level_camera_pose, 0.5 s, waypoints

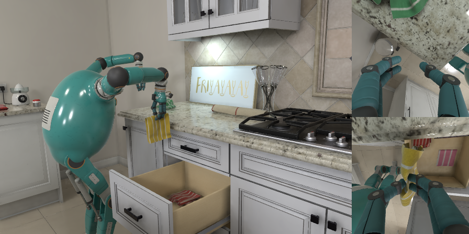R -107 285 1504, -14 98 15, 64 20 -75, 0, tips 0 -15 145, 12 1 146, -12 2 146. L -274 183 2155, 1 100 0, -31 0 -95, 38, tips 0 28 145, 12 -27 147, -12 -27 147. Base. Camera 1242, -1 19 98, 100 3 0
R473571626486598515564520425000t500500500i500500500m500500500 L432546789501600500469500405038t500500500i500500500m500500500 B500500500

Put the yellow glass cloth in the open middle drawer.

R469618625481596521563528427000t500521491i500485492m500485492 L431546789500600500469500405038
